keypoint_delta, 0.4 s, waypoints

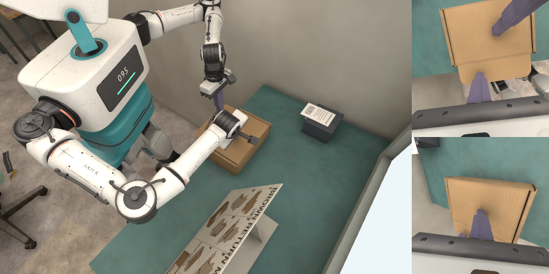R 58 735 534, 15 87 47, -63 45 -63, 0. L 8 724 654, 9 99 -7, -64 0 -77, 0. Base. Camera 826, -6 81 59, 100 7 0

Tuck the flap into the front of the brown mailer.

R501506498500501498500501498 L496512510499500501499500501
